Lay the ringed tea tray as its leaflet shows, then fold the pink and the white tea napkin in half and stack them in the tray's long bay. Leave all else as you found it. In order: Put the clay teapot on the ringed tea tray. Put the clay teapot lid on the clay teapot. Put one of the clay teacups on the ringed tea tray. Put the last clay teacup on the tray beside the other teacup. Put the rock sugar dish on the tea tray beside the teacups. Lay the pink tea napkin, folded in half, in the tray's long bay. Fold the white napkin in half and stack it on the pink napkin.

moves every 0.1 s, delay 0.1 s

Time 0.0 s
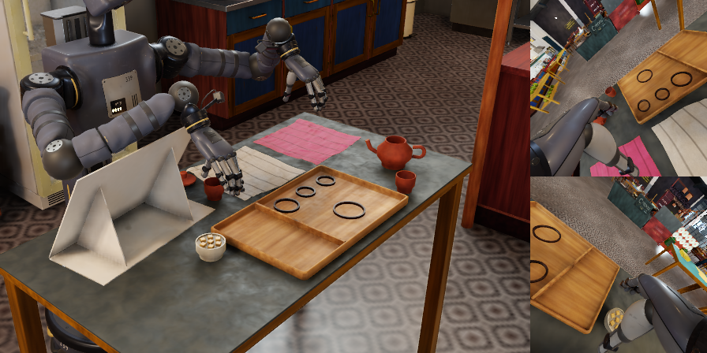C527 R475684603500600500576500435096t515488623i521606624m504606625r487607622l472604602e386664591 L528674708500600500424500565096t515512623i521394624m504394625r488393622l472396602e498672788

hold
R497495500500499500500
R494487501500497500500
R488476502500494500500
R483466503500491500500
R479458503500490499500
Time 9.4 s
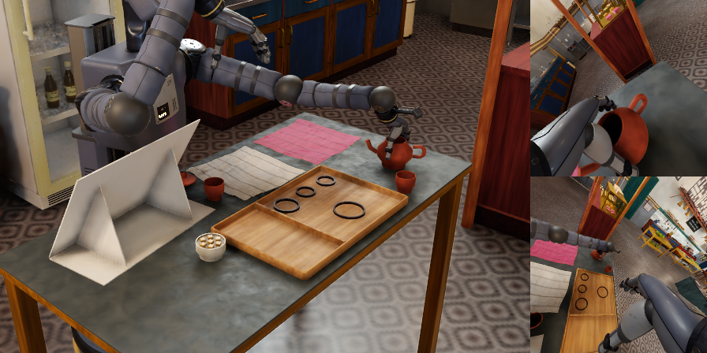C527 R485615623505600502593495537096t515488623i521606624m504606625r487607622l472604602e429628572 L602712707500600500444500417096t515521618i521386619m504384619r488381614l472388597e521673731

Lt500507496i500509506m500511507r500513507l500510507
Li500511504m500511503r500512504l500508505
Lt500496502i500502501m500501500r500507502l500502501
Lt500487506i500505501m500501499
Lt501478509i500509502m500502500l500498499
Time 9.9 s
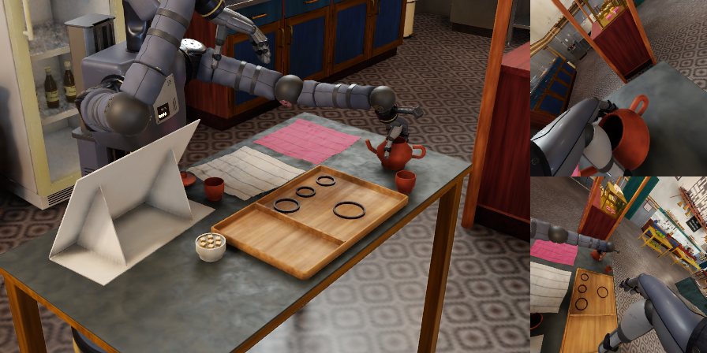C527 R486615623505600502593495537096t515488623i521606624m504606625r487607622l472604602e429628572 L602712707500600500444500417096t515523616i521395624m504394624r488396622l473400605e521673731

Lt501474508i500515504m500507501r500502500l499499499
Lt501479505
Lt501479504i499516504m500508502r500504500l500502501
L500495500t500476504i499523503m500513501r500507500l500505503
L500489500t500478503m500515501r500507500
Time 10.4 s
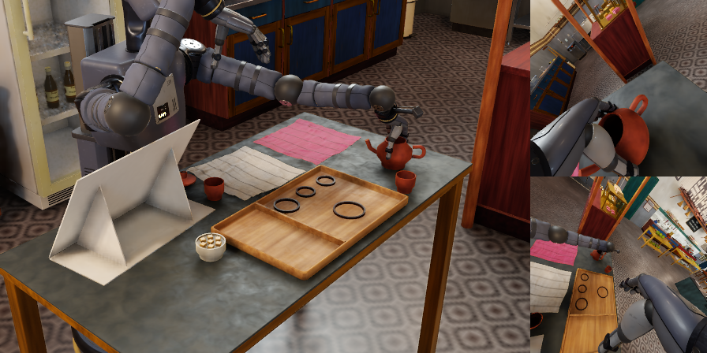C527 R485615623505600502593495537096t515488623i521606624m504606625r487607622l472604602e429628572 L602711707500600500444500417096t516511623i521396625m504396625r488400621l472401605e521673731

L500480500t499476503r500505501
L500474500t498474503i500520502m500511500e504485501
L499476500
L499483501
L500492500t497476503i500518502m500510500r500501500
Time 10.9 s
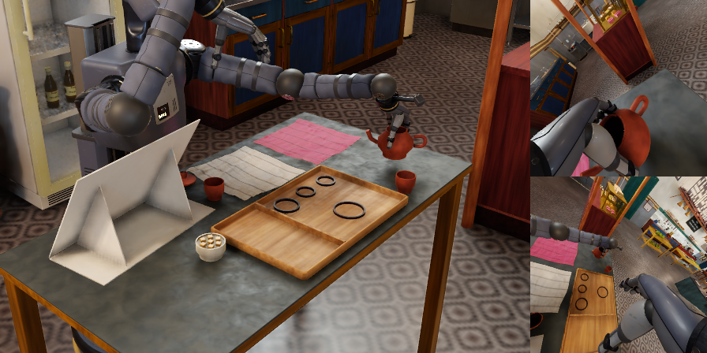C527 R485615623505600502593495537096t515488623i521606624m504606625r487607622l472604602e429628572 L602701707500600500444500417096t516513622i521399625m504398625r487403622l472404607e522668732

hold
hold
hold
hold
L498497498500503500500
L497495495500507500500
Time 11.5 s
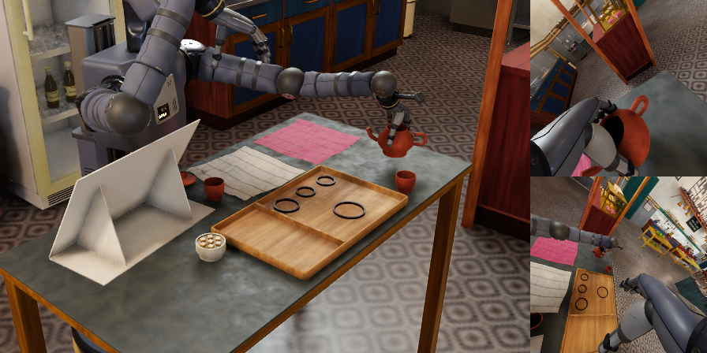C527 R486615623505600502593495537096t515488623i521606624m504606625r487607622l472604602e429628572 L602701707500600500443500418096t515513622i521399625m504398625r487402622l472405607e522668732

L495493492500511500500
L493491489500514500500t498478503
L493490487500517500500
L493490486500518500500
L492490485500518500500
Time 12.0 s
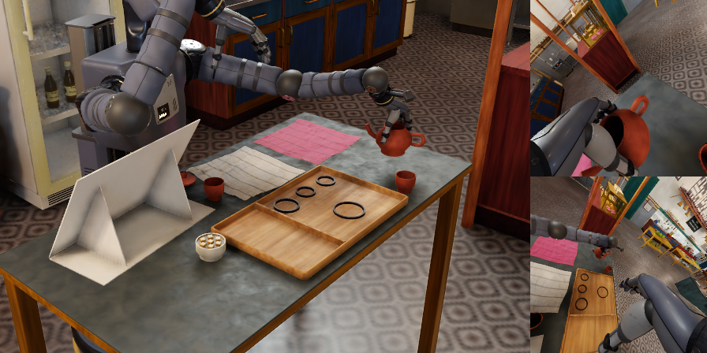C527 R486615623505600502593495537096t515488623i521606624m504606625r487607622l472604602e429628572 L599697701500600500423500436096t515513622i521399625m504398625r487402622l472405607e522671738

L492490485500518500500
L491490485500519500500
L491490485500519500500
L491491484499518500500
L491492483499518500500t497479503i499518503m501510501r501502500
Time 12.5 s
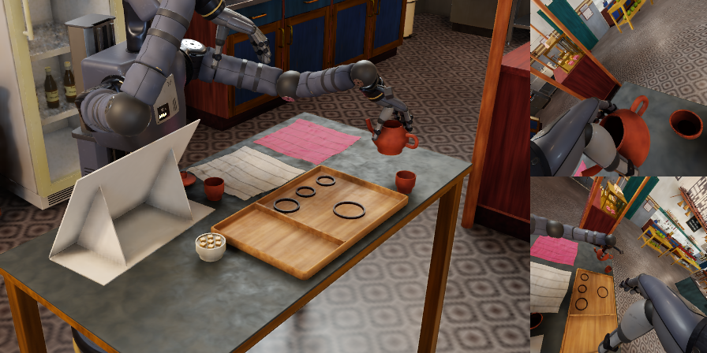C527 R486615623505600502593495537096t515488623i521606624m504606625r487607622l472604602e429628572 L594692692501600500406500467096t515513622i521399625m504398625r487402622l472405607e522673742

L491492484500518500500e500499506
L490493483500518500500e501498504
L490493482500518500500t498477503i499520503m500511501r500503501e500499503
L489494481500518500500
L489494481500519500500
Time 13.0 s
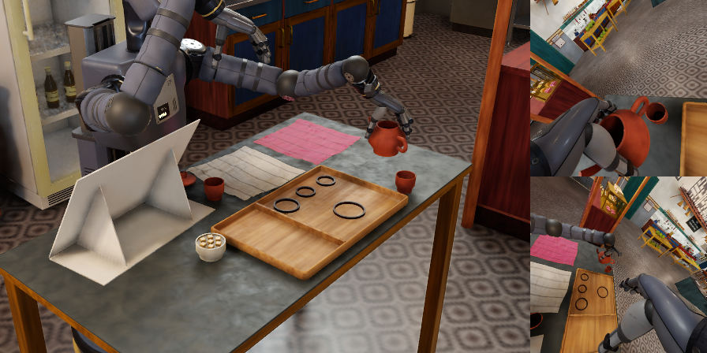C527 R486615623505600502593495537096t515488623i521606624m504606625r487607622l472604602e429628572 L589689683501600500400501500096t514513622i521399625m504398625r488402622l472405607e522673744

L488496481500518501500
L488496480499518500500t500478503r501502500
L487497478499518500500
L486499477500518500500
L485500476500519500500
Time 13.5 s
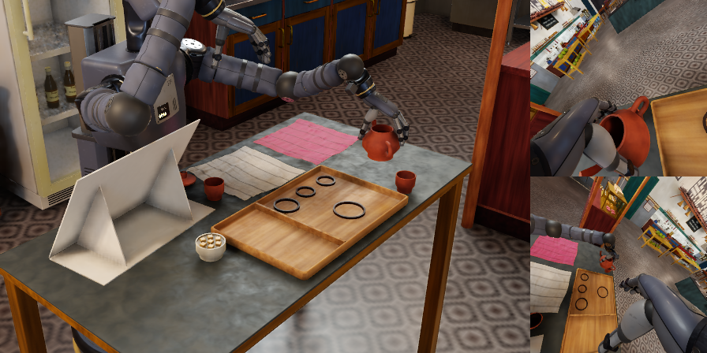C527 R486615623505600502593495537096t515488623i521606624m504606625r487607622l472604602e429628572 L582688671500600500406500534096t515513622i521399625m504398625r488402622l472405607e522674742

L484502475500519500500
L483503474500518500500
L481506471500518500500
L481509469499518500500
L479511467499518500500
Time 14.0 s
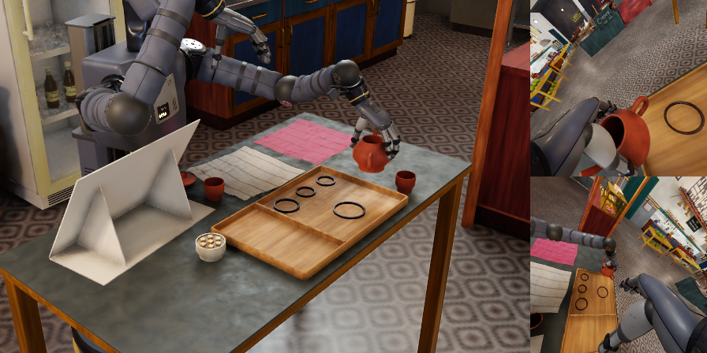C527 R486615623505600502593495537096t515488623i521606624m504606625r487607622l472604602e429628572 L573691656500600500423500564096t515513622i521399625m504398625r488403622l472405607e521677737

L478511467500518500500
L478511467500518500500e497501484
L478511467500518500500
L479512469500517500500
L481512471500515500500
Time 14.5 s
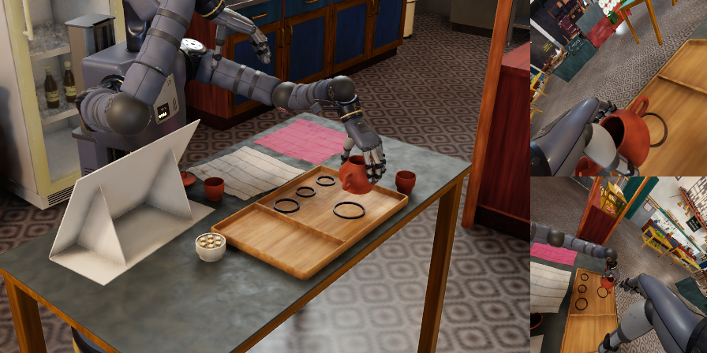C527 R486615623505600502593495537096t515488623i521606624m504606625r487607622l472604602e429628572 L561698638500600500449500586096t515513622i521399625m504398625r488403622l472405607e518678727

L487514481499510500500
L494514491499505500500
L498509498500502500500t499479503r500502500
hold
hold
